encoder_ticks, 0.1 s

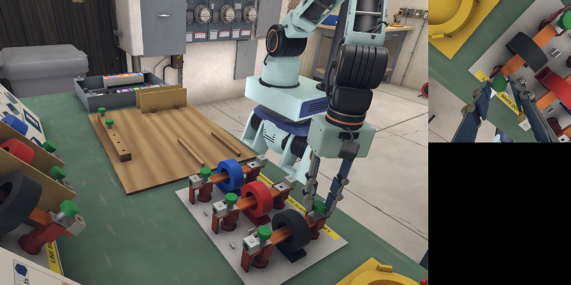R joints -75 46 -30 85 26 56 159, 352 466 102, 0 0 -100, 86 -52 0, 36. Torso joints 411. Base. Camera 816 727 491, -50 -72 -48, -83 55 5
1194,2573,1705,3018,2345,2680,3856,36,411,0,0,2048

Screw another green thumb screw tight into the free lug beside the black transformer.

1223,2562,1750,3015,2305,2673,3688,36,411,0,0,2048
